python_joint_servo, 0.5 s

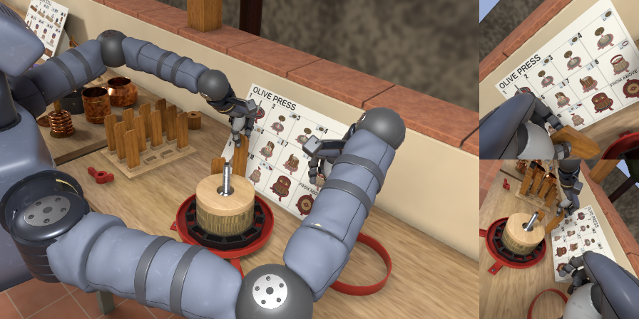R joints 95 61 -74 83 117 -85 -44, 540 -309 322, 0 0 -100, 34 94 0, 49, tips 15 3 125, 15 90 125, 6 44 75, -10 40 66, -22 39 60. L joints 101 20 -98 91 63 -84 88, 614 52 227, 1 1 -100, -97 -26 -1, 6, tips 15 -30 124, 16 -58 126, 7 -45 63, -10 -43 56, -22 -42 51. Torso joints 622. Base. Camera 4 -737 833, 50 66 -56, 81 -58 4
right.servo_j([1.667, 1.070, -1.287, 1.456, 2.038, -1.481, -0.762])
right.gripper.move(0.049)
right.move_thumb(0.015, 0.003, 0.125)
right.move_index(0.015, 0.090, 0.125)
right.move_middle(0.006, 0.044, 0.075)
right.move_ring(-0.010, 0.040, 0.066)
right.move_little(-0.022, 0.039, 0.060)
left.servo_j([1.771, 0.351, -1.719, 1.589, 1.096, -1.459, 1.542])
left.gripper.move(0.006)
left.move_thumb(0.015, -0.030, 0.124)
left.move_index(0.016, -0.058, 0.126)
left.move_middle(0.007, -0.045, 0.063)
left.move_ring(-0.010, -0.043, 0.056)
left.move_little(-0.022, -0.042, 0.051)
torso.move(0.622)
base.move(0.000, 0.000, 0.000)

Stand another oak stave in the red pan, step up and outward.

right.servo_j([1.666, 1.070, -1.287, 1.457, 2.038, -1.479, -0.762])
right.move_thumb(0.016, 0.003, 0.125)
right.move_index(0.015, 0.090, 0.126)
right.move_little(-0.021, 0.039, 0.059)
left.servo_j([1.736, 0.210, -1.671, 1.524, 1.151, -1.174, 1.117])
left.gripper.move(0.000)
left.move_thumb(0.016, -0.042, 0.121)
left.move_index(0.018, -0.045, 0.121)
left.move_ring(-0.011, -0.043, 0.055)
left.move_little(-0.021, -0.042, 0.051)
